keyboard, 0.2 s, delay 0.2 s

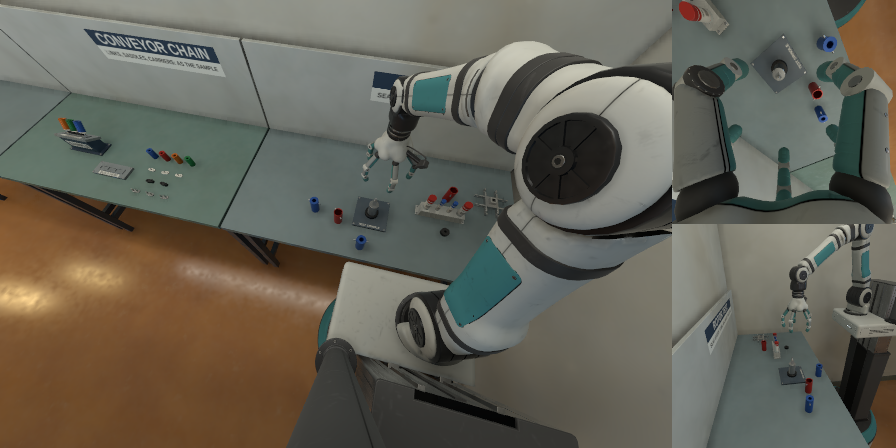R 159 569 454, -1 100 0, -97 0 24, 124, tips 0 -72 147, 65 -21 147, 40 55 147, -40 55 147, -65 -21 147. Base. Camera 1723, 0 90 43, 100 0 0

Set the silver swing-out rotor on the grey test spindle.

> d43 f15 w6 x29 thumb 0 5 0 index -7 3 0 middle -4 -5 0 ring 5 -5 0 little 7 3 0
